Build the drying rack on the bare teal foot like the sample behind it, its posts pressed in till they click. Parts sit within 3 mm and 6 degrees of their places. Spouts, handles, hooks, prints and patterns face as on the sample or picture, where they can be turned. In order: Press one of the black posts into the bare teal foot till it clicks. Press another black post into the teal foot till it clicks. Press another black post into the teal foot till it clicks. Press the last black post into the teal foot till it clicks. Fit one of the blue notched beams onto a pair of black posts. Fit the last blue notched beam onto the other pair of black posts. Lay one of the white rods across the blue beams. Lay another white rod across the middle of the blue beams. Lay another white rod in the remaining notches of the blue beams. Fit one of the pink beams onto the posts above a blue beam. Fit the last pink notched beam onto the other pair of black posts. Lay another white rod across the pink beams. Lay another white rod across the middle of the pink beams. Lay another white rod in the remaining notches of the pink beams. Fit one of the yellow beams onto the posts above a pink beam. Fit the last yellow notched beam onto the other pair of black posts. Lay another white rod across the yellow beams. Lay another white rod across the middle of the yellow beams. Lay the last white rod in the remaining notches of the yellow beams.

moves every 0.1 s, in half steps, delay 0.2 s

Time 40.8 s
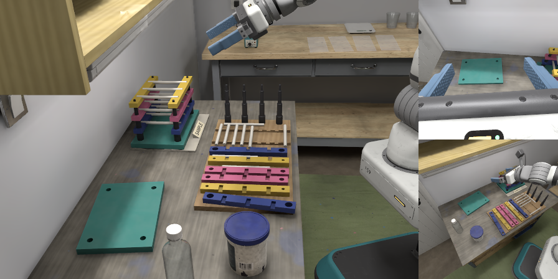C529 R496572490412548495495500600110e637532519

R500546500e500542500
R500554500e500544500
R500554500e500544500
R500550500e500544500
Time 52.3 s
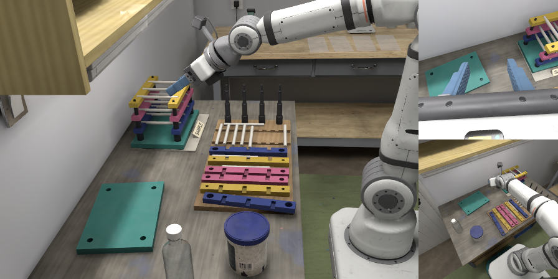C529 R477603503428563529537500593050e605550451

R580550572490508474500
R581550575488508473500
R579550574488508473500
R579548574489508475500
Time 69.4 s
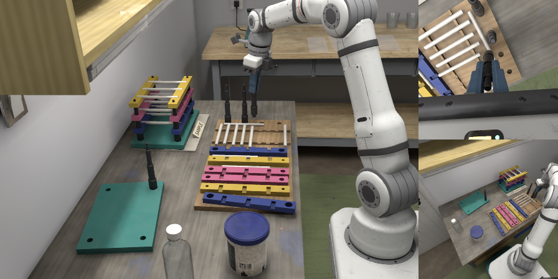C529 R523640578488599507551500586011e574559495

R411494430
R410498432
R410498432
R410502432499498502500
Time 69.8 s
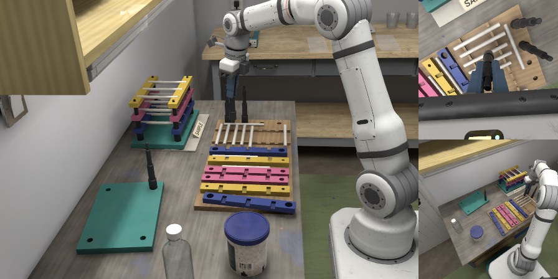C529 R505638564488599507551500586011e568559489

R411502430
R410504432500498500500
R410506432500498500500
R411508430
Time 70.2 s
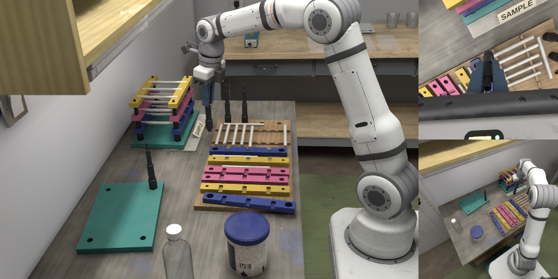C529 R486638550488599507550500587011e561560485

R411506430
R410506432
R410508432499498502500
R412510433
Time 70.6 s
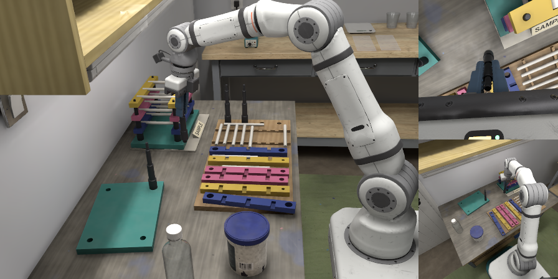C529 R467639535489599507549499587011e552563483

R413510431
R410510432500498500500
R410512432
R410514432
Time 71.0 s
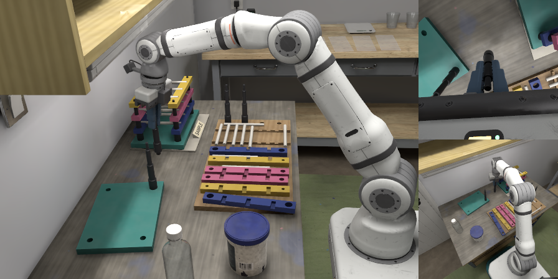C529 R448640521488599507548500588011e540569480

R414514433
R420514438
R433514449499498502500
R453510462
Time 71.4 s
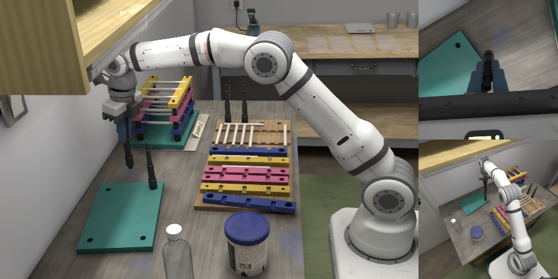C529 R430643508488599507548499588011e526580476

R473506477
R487504490
hold
hold
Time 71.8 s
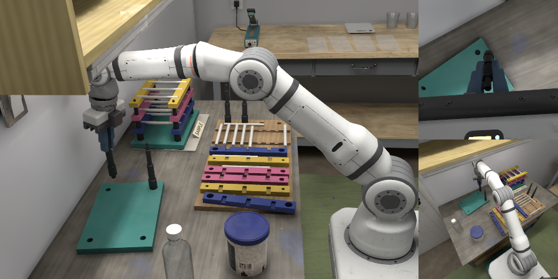C529 R423644502488599507547500588011e521585475

R502500501
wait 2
R497504492
R492506483
R486514472
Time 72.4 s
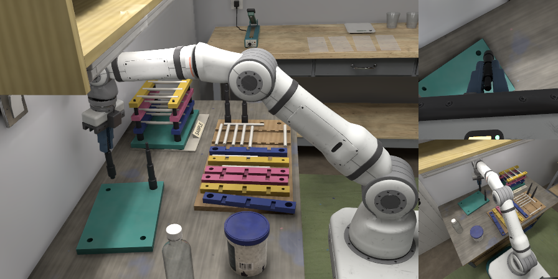C529 R423644502488599507547500588011e521585474

R485520469
R489524475
R496524489
R500524500
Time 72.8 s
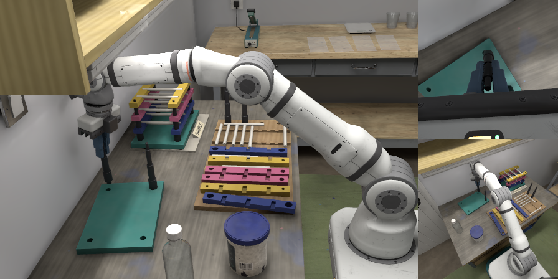C529 R420647496488599507547500588011e518587472

R500520500
R500512500
hold
hold
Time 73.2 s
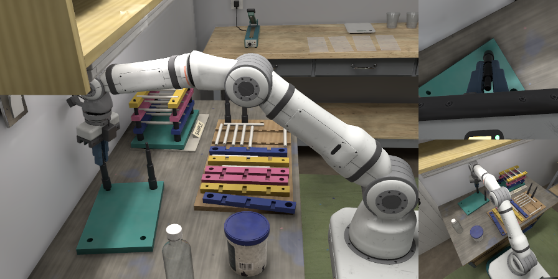C529 R420651496488599507547500588011e518587472

R502508501
R500516500
R499520502
R497522501
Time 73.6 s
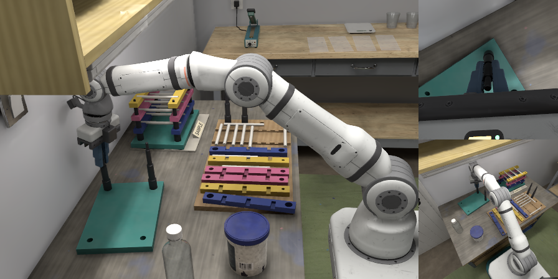C529 R420652496488599507547500588011e518587472

R499528502
R499532502
hold
hold
R499524502
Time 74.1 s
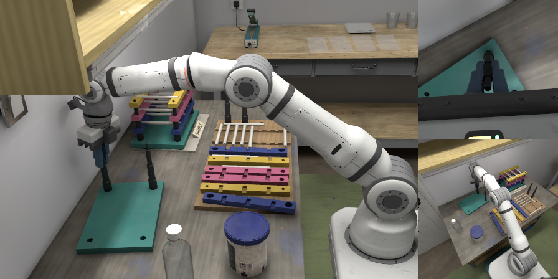C529 R420653496488599507547500588011e518588472

R499514502
R500506500
R500498500
hold
hold
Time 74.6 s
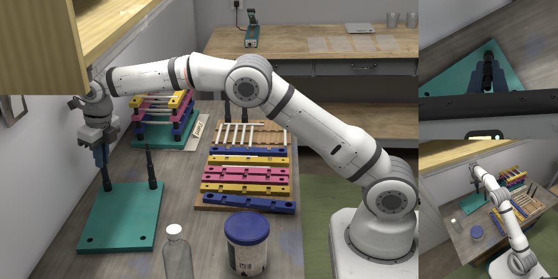C529 R420653496488599507547500588011e518587472

R500500500
R500502500500500500515
hold
hold
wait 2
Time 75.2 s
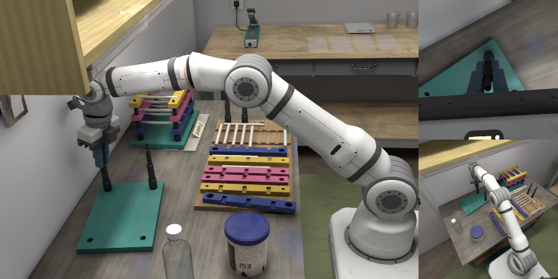C529 R420653496488599507547500588016e518587472

hold
R502502501
R508494497
R514484493
R524472486
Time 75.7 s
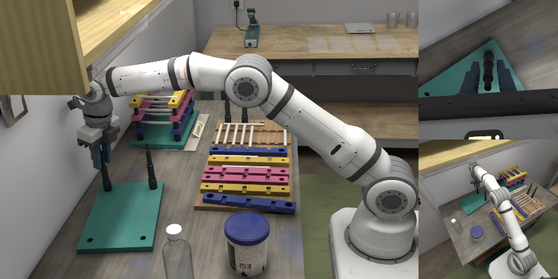C529 R420652496488599507547500588026e519587472

R531466485500500500517
R536468494
R537478505
R550490526
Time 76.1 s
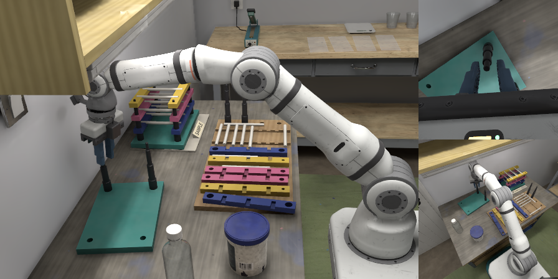C529 R425646493488599507547500588032e525580470

R566494542499500497500
R582496558
R585498564499500497500
R588500567497500497500
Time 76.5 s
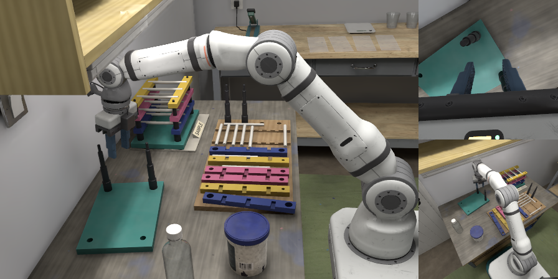C529 R437643500488599506547500588043e535571472

R590502568498498495500
R590504568
R588502567500500496500
R587504569498500495500
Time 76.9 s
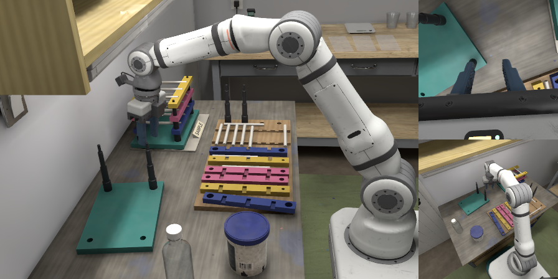C529 R455643514490599505546500589043e547564476

R587506571
R587506571499498497500
R587504569500498496500
R587506571498498495500
